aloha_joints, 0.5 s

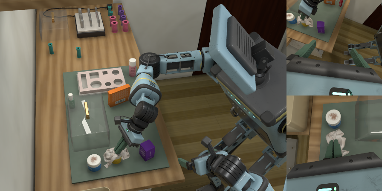R joints 120 27 -84 90 -125 80 68, 677 -119 77, 58 -2 -82, -5 -100 -1, 3. L joints 99 39 -36 106 -71 90 -33, 485 119 207, -8 -75 -66, -99 12 -2, 110. Torso joints 306. Base. Camera 1017 597 1155, -38 -61 -70, -87 49 4
[1.729, 0.687, -0.635, 1.848, -1.232, 1.567, -0.567, 1.00, 2.095, 0.464, -1.461, 1.567, -2.184, 1.390, 1.178, 0.03, 0.306, 0.000, 0.000, 0.000]

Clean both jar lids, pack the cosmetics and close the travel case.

[1.729, 0.686, -0.636, 1.846, -1.232, 1.568, -0.568, 1.00, 2.094, 0.460, -1.464, 1.561, -2.182, 1.393, 1.175, 0.05, 0.306, 0.000, 0.000, 0.000]
